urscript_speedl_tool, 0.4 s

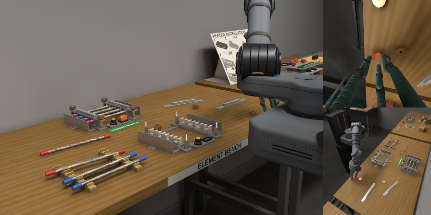R 435 451 1475, 29 95 9, -95 29 -9, 35. Base. Camera 487, 0 29 96, 100 1 0

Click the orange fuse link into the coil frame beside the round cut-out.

speedl(in_tool([0.007, -0.004, -0.010, 0.73, -0.58, 0.83]), a=5)
rq_move(201)
set_base([0.000, 0.000, 0.000])
